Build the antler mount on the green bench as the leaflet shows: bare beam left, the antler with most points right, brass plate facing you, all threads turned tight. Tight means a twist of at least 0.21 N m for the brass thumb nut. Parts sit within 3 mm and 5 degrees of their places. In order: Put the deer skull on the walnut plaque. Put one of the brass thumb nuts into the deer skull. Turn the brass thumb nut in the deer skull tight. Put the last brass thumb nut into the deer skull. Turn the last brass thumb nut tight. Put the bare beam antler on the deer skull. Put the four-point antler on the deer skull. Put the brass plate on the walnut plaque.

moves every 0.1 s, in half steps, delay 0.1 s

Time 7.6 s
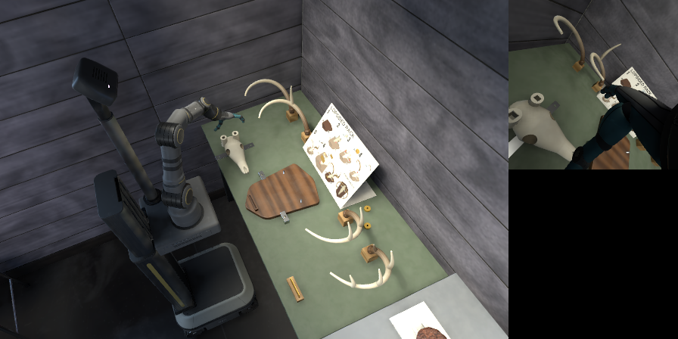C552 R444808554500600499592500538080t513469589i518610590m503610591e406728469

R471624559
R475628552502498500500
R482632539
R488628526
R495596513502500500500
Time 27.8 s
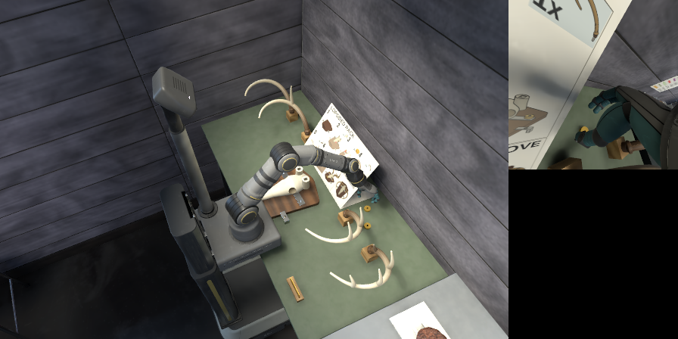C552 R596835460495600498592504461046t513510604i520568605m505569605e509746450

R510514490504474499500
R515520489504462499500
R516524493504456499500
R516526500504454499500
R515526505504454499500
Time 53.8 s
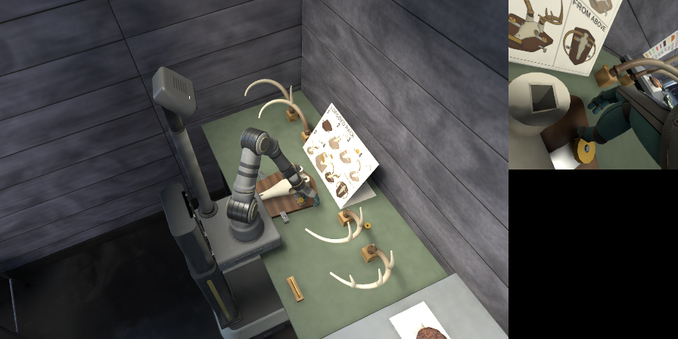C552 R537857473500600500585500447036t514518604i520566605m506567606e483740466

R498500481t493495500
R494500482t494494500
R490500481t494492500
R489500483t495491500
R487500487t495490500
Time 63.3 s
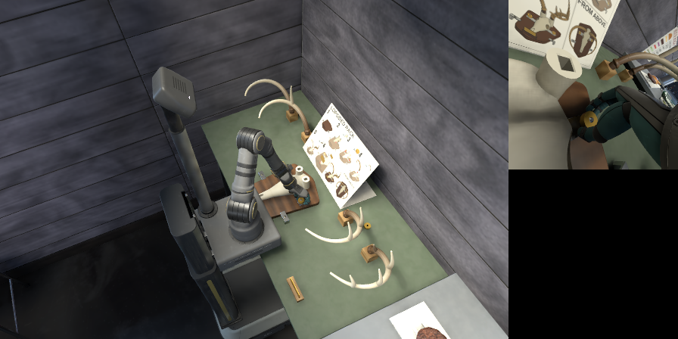C552 R527857475500600500585500447027t513518605i520558605m506558606e479739466

Rt500500499i500494500m500499500
Rt500502499i499499500m500498499
Rt501514497i499495498m499493497
Rt502524493i498490496m499488495
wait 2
Rt502522493i498490497m500488496
Rt502523493
Ri498489496m499488495
Rt502524492m499487495
hold
Rt502525491i498488496
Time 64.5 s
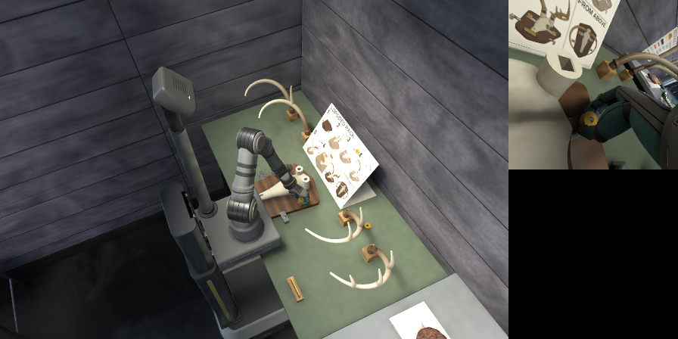C552 R527857475500600500585500447021t513521604i520554605m505556606e479739466

Rt502526491
R502500498500506500500m500487494
R502500498500510500500t502527490
R502500498500514500500i498487496m500486494
R502500498500516500500t502528489
R502500498500516500500t503529489i498487495
R500500498502516500500
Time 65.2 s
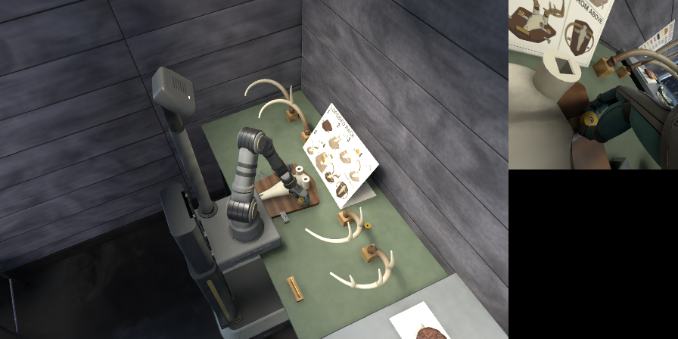C552 R527857475500600500580500441021t512520604i520553605m506556605e480739466

R500500498502516500500t504530488m499485493
R500500498500516500500
R500498498500516500500
R501498496500516500500t506529488
R501500496500518500500
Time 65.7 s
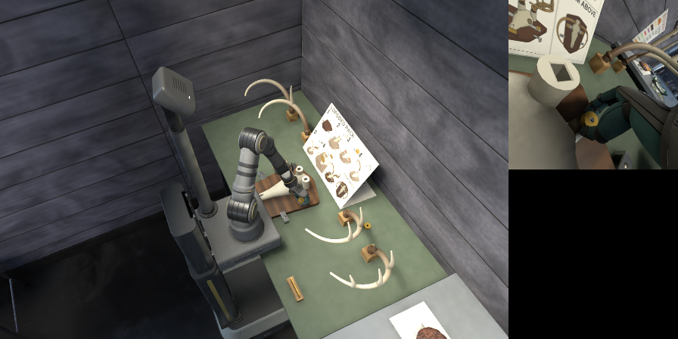C552 R527857475500600500574500433021t510521604i521553605m506556605e481740467

R501500496500518500500t508529488m498484493
R501500496500518500500
R501498496500516502500
R501498496500516502500
R501498496500516502500t510529489i497487495
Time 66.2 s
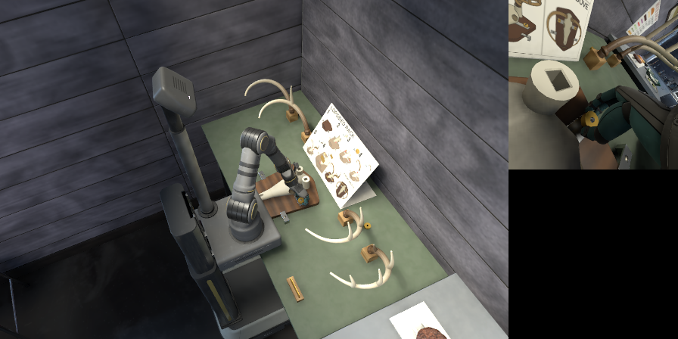C552 R527857475500600500566500425021t508521604i521553605m505556605e483741467

R501498496500516500500
hold
R501498496500510500500t512530488
R501498496500508500500
R501498496500508500500
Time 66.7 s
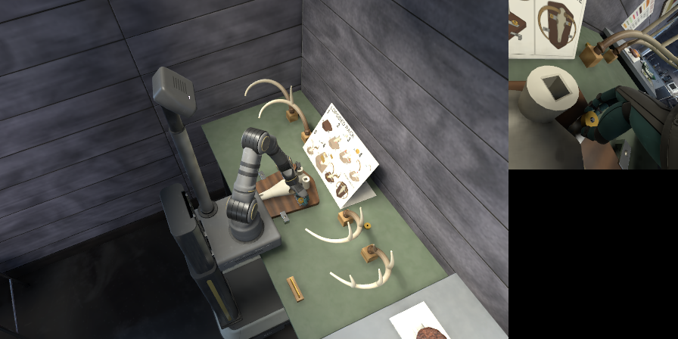C552 R527857475500600500560500420021t509521604i521553605m505556605e484741468

hold
R501498496500508500500
Rt513530488i496486495
R501498496500508500500
R501498496500508500500
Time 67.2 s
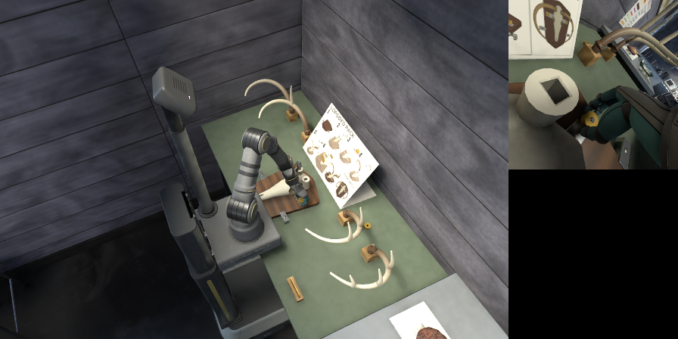C552 R527857475500600500558500418021t509521604i521553605m505556605e484742468

R501500496500508500500
R501500496500508500500
R499500496500508500500
R497498495t503527489m500484493
R493498496502506500500t492518492i498490496m500486494
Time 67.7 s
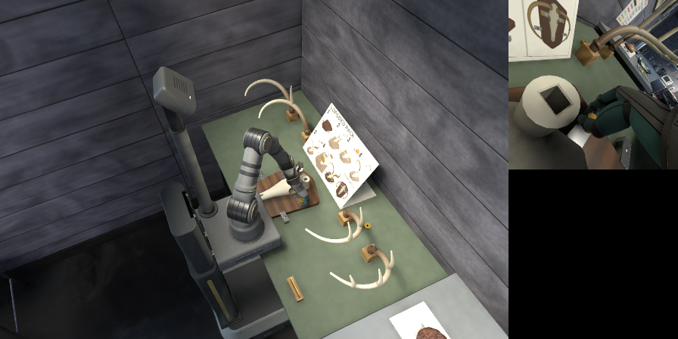C552 R528858475500600500554500416001t525537599i519549604m504553605e485742468

R492498500502506500500t491508497i498489496m500486494
R491498502t491506498
R489498502500506502500t492507498m500486494
R489498502500508502500i499489496
R489498502500512500500
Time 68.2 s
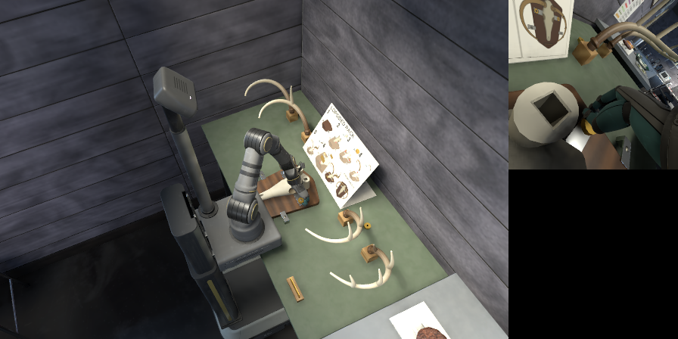C552 R529857474500600500551500414000t525544597i519548604m505552605e485742468

hold
hold
Rt492510496i497487495m499483493
hold
hold
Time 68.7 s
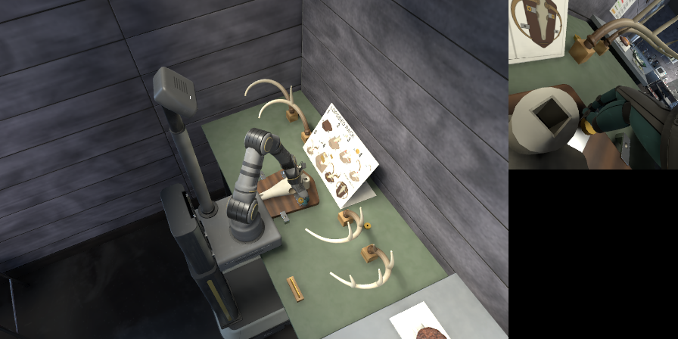C552 R529857474500600500546500411000t525544598i519547605m507552606e486743468

hold
R490494506t494507495
R490488508t493501499i499491496m498489494
R492482508t491488505i500500499m498498498
R492478508t491479507i501506500m499504499
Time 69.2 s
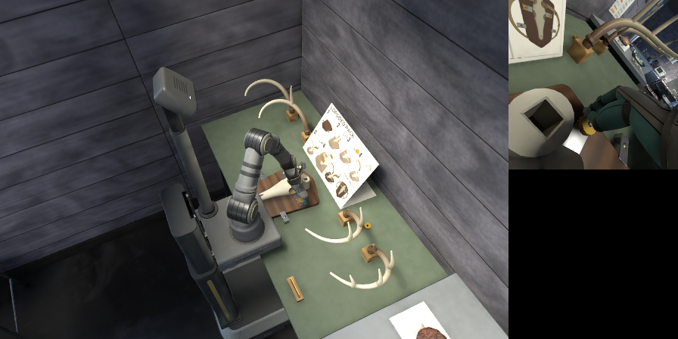C552 R528857474500600500546500411000t525545597i519548605m507550606e486742468

R492476508t490476507i501506500m499505499
R492476507t488473507m499505500
R498480502t486477504i500503500
R502480498t492491501m499501500
Rt498502500m500499500
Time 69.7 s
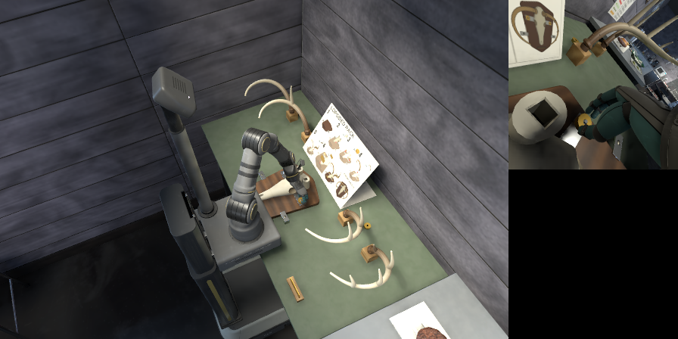C552 R527853475500600500547500411025t511518605i520555605m505556605e484740466

Rt503506499
hold
Rt502503500
hold
hold
R500498500500486502500t500494500i500507500m500507500
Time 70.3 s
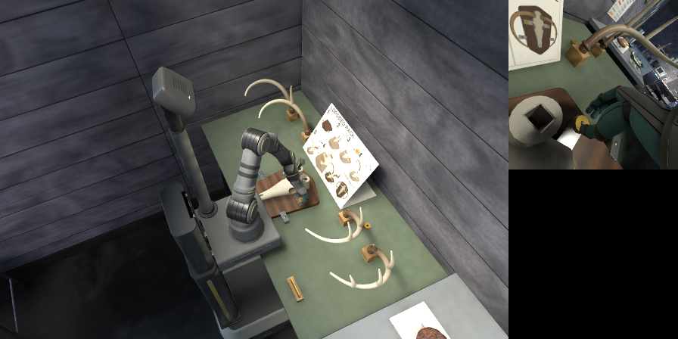C552 R527851475500600500546500411020t512523605i520555605m505555605e484739464

R500498500500472500500t500489500i500511500m500511500
R500498500500458500500
R500498500500452500500
R500500500500450500500
R500500498500450500500
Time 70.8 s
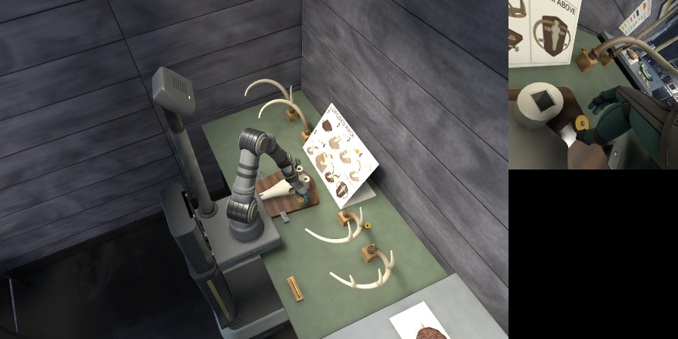C552 R527851475500600500566500425041t512513605i520566605m505566605e481737463

R502500498500452500500
R502498498500454500500
R502498500500466500500
hold
R500500498
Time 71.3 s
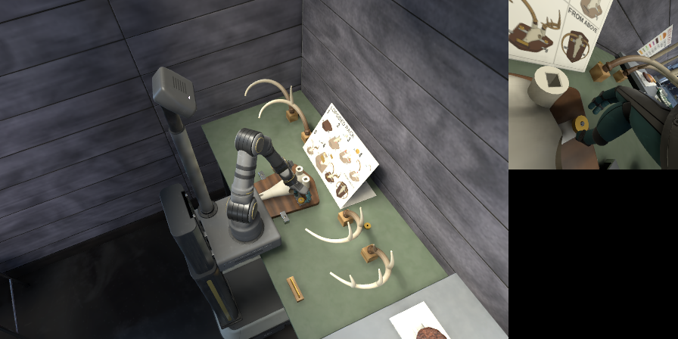C552 R527851475500600500583500445041t512512605i520566605m505566605e479735461

hold
R500500498
hold
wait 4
R502512498
R502524498
